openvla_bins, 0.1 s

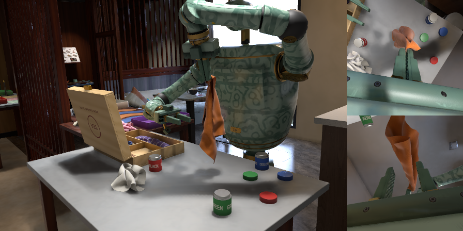R 37 20 1146, 62 20 -75, 78 -18 60, 41. L 109 -130 962, 23 86 46, 82 8 -56, 2. Base. Camera 437, -5 -98 -21

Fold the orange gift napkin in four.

128 128 128 128 128 128 95 128 128 128 128 113 126 10 128 128 128
